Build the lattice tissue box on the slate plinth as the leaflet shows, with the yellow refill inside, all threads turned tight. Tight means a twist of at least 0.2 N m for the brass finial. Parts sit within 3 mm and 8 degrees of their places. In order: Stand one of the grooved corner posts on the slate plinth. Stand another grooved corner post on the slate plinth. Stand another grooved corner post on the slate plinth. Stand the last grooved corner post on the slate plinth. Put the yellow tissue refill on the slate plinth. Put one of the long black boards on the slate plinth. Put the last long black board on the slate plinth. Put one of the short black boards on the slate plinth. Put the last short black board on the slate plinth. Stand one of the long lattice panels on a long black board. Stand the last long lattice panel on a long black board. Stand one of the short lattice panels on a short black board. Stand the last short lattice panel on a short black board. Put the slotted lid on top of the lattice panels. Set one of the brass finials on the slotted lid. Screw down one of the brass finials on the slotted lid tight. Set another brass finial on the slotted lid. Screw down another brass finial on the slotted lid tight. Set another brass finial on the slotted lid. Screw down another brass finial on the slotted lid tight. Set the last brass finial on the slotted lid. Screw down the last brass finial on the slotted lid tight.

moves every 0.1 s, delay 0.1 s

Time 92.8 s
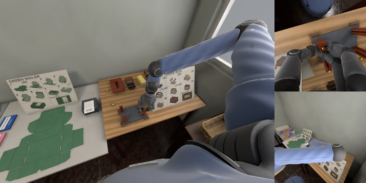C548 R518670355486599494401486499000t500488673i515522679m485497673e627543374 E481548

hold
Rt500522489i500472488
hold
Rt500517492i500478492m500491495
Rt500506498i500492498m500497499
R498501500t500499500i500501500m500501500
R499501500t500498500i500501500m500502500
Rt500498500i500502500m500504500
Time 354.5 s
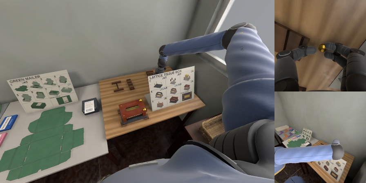C548 R557686453498600504558505418021t500478658i515521660m485522660e622547378 E481548

Ri500495500m500495500
Rt500504500i500495500m500495500
R501503496497500498500t500500499i500495500m500495500
Rt500500499i500495500m500495500
Ri500495500m500495500
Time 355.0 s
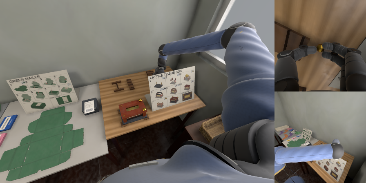C548 R557686452499600502558503418014t500478659i515514660m485515660e621547378 E481548

Ri500495500m500495500
Ri500495500m500495500
Rt500504500i500499499m500499499
Rt500506499i500499498m500499498
hold
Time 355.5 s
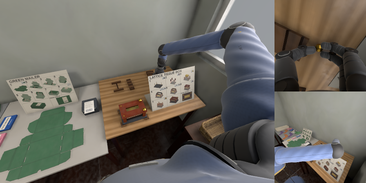C548 R557686452499600501558502418012t500476658i515510661m485511661e620547378 E481548

Ri500498498m500498498
R502502496
R502497496
R500491496499499499500
R495484494499495499500
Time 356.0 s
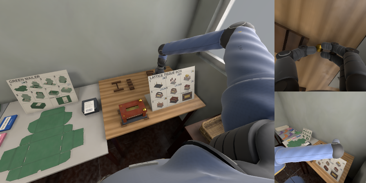C548 R557686451500600501558501418011t500478658i515511660m485512660e621546378 E481548

R488479491499490499500t500504499i500496498m500496498
R478481483500482500500
R469484476500474500500i500495498m500495498e489485504
R464485472500468500500t500505498i500494497e487488505
R460485470499465500500t500506497i500493497m500494497e490500505
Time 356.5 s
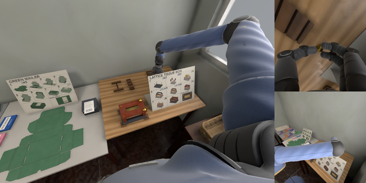C548 R548677444500600501578500437009t500480658i515511660m485512660e619539378 E481548

R460487468499464500500
R461487468499464500500
R462488467500464500500
R463488468500464500500
R466488468499464500500
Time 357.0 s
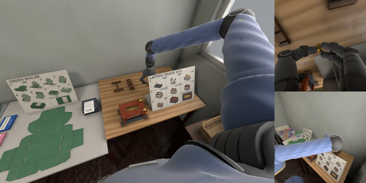C548 R527671427500600501600500502008t500480658i515511661m485511660e612535380 E481548

R466489468499464500500e479485506
R468489468499464500500
R469488468499465500500
R471489468499465500500
R473489467499464500500
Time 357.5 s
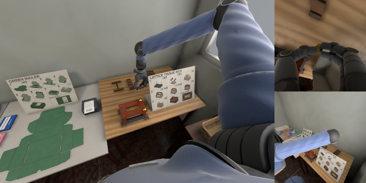C548 R509665409501600501575499566008t500480658i515511661m485511660e600526384 E481548

R474489465499464500500e480486503
R473489462499464501500e478487503
R471490456500466500500e475489504
R470492451500468500500e471490504
R471496451499475500500e468493504
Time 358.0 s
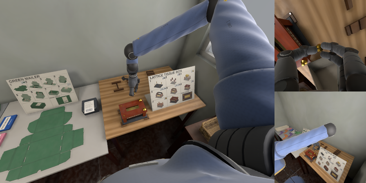C548 R494660389500600501516499599008t500480658i515511661m485511660e587518386 E481548

R472499453499483500500
R474501457499490500500
R477502463499494500500
R483502473499496500500t500505499i500493496m500494497
R489501482
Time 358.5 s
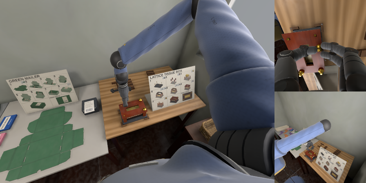C548 R480660365501600501485499599008t500480658i515511661m485511660e568516388 E481548

R495500491500499501500
hold
hold
R499498499
hold
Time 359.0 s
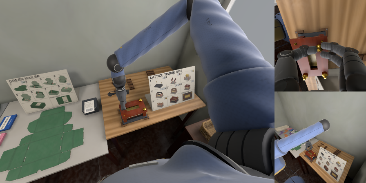C548 R478660361500600500482500598008t500480658i515511661m485511661e565517389 E481548

hold
hold
R503499501
R508499503
R510498503
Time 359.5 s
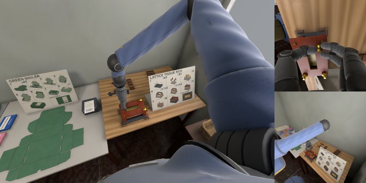C548 R479660361500600500482500598008t500480658i515511661m485511661e566517389 E481548

R510498503
R509500503
R506502503
R503503501
R501503499
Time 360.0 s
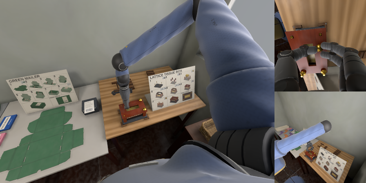C548 R483661364500600500482500598008t500480658i515511661m485511661e571518388 E481548

hold
hold
hold
Rt500502500i500496498m500497498
Rt500500501i500499500m500499500
Rt500498500i500502500m500502500
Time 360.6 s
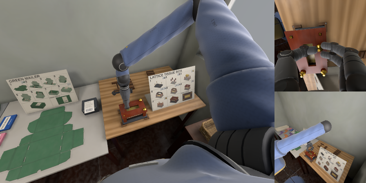C548 R484661364500600500482500598008t500481658i515511661m485511661e572518388 E481548

Rt500497500i500503500m500503500
Rt500495500i500504499m500504499
R499499499t500492500i500512499m500511499
Rm500511499
Rt500498501m500508500
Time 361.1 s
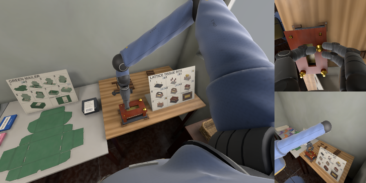C548 R484662364500600500482500598018t500476658i515516661m485517661e571518388 E481548

Rt500502501m500503500
hold
hold
hold
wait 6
R501502496
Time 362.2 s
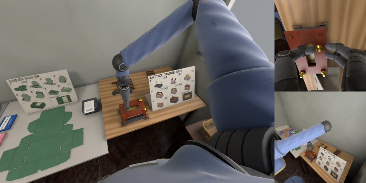C548 R484662364500600500482500598027t500475659i515524661m485524660e571518388 E481548

R501505494e499503501
R501507495
R499506497
R499503499
hold
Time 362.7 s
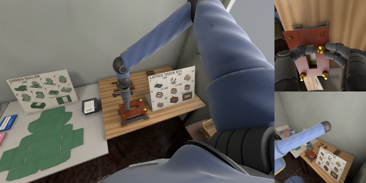C548 R484665363500600501482499598026t500475658i515524660m485523660e570520389 E481548

hold
Rt500505500i500495500m500496500
hold
Rt500505500m500495500
Ri500496501m500496501
Rt500503501i500496501m500496501
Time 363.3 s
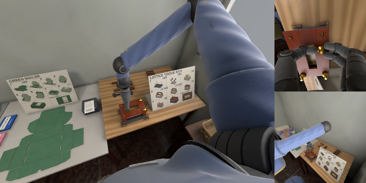C548 R484665363500600500482500598018t500479658i515520660m485519659e570520389 E481548

Rt500498500i500501500m500496500
Rt500499500i500499500m500499500
Rt500501499i500498499m500499499
Rt500504498i500497499m500498499
Rt500505498i500496499m500497499
hold
Rt500504499i500496499
Rm500497499
Ri500495499
Rt500504498
hold
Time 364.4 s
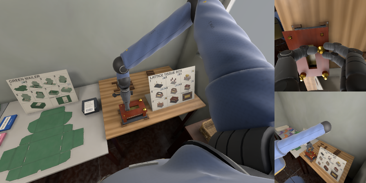C548 R484665363500600501482499598014t500480658i515518659m485516659e570520389 E481548

hold
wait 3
R500494498
R499488498
R493483497
R488483496
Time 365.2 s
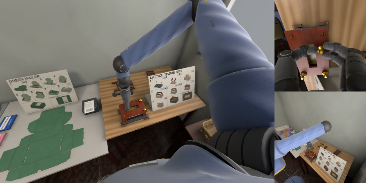C548 R484663362500600500482500598014t500480658i515518660m485516659e571518388 E481548

R485492495
R484502495
R490504497
hold
hold
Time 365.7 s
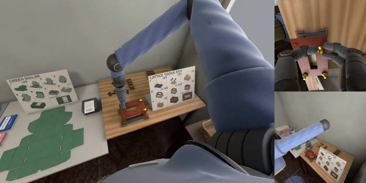C548 R478660361500600500482500598014t500480658i515518660m485516659e565517389 E481548

R500498498
hold
hold
hold
hold
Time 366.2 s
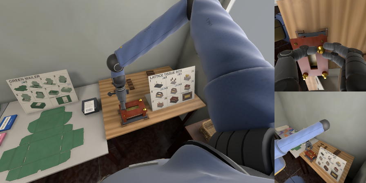C548 R478660361500600500482500598014t500480658i515518660m485516659e565517389 E481548

hold
R495500499500500501500
R491502499500500502500
R489503498500500503500
R490504498500500503500
R495505499
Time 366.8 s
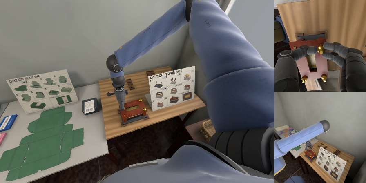C548 R475661361497600500482499598014t500480658i515518660m485516659e564519389 E481548

R498505499
R499504499t500504499i500495497e501503501
R500503499e500501500
R499501499e504502501
Re504504501
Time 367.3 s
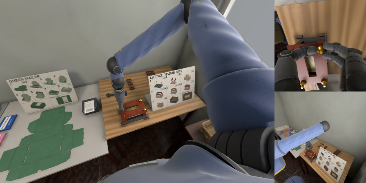C548 R473664361496600500482499598014t500480658i515517659m485516659e563521389 E481548

hold
hold
R499500499500520500500
R499500498500540500500e503510502
R499500498501546500500
